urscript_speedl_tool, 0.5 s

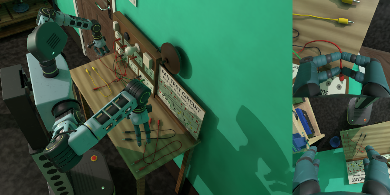R -15 945 620, 0 100 0, -37 0 93, 112, tips 19 -66 131, 19 66 131, -19 66 131, -19 -66 131. L -271 1311 1444, 13 98 -11, -67 17 72, 0, tips 19 6 111, 19 -7 110, -19 -9 109, -19 8 109. Base. Camera 1382, 1 77 63, 100 -2 0

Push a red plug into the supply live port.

speedl(in_tool([0.000, 0.001, 0.000, 0.00, 0.00, 0.00]), a=5) # right
rq_move(0) # right
set_thumb([0.000, 0.000, 0.000]) # right
set_index([0.000, 0.000, 0.000]) # right
set_middle([0.000, 0.000, 0.000]) # right
set_ring([0.000, 0.000, 0.000]) # right
speedl(in_tool([-0.058, 0.009, 0.019, 0.01, 0.01, 0.15]), a=5) # left
rq_move(255) # left
set_thumb([0.000, 0.000, 0.000]) # left
set_index([0.000, 0.000, 0.000]) # left
set_middle([0.000, 0.000, 0.000]) # left
set_ring([0.000, 0.000, 0.000]) # left
set_base([0.000, 0.000, 0.000])
